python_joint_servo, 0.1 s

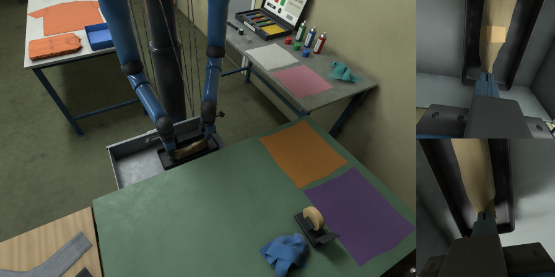R joints -9 -8 80 0 -72 -81, 353 -173 59, 0 0 -100, 100 0 0, 3. L joints -32 -2 78 0 -76 -58, 353 44 81, -1 0 -100, -100 0 1, 3. Torso joints 800. Base. Camera 1026 -287 1007, -56 28 -78, 43 90 2
right.servo_j([-0.153, -0.143, 1.397, 0.003, -1.253, -1.416])
right.gripper.move(0.003)
left.servo_j([-0.557, -0.037, 1.364, 0.005, -1.331, -1.018])
left.gripper.move(0.003)
torso.move(0.800)
base.move(0.000, 0.000, 0.000)

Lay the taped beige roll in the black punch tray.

right.servo_j([-0.153, -0.132, 1.360, 0.001, -1.227, -1.416])
left.servo_j([-0.558, -0.026, 1.317, 0.005, -1.295, -1.017])
